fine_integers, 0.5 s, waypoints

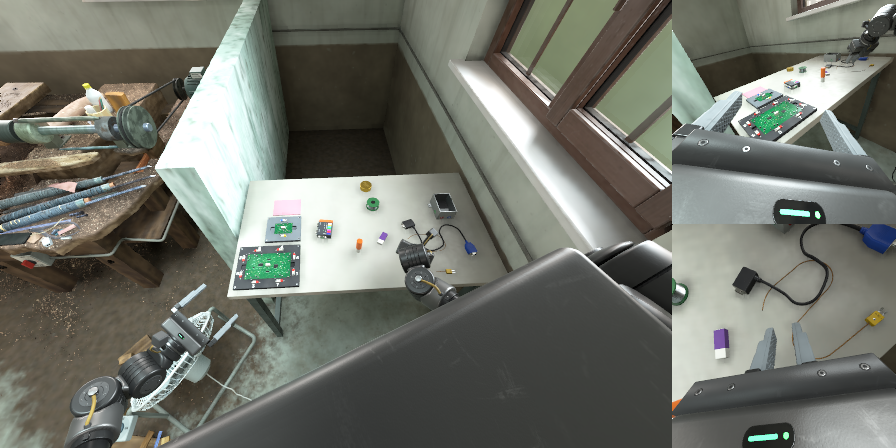R 425 -477 57, 40 -52 -75, -80 -60 -2, 24. L 462 172 158, 51 -86 -7, -81 -45 -38, 110. Base. Camera 118 -29 851, 54 -24 -81, -40 -91 0
42538,-47692,5692,24010,-12208,9137,2351,46166,17228,15843,15307,-13281,17892,11000,0,0,0

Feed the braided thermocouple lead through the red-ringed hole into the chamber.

42433,-48128,3454,23612,-12680,8600,2351,46130,17212,15868,15293,-13282,17901,11000,-1,-1,1
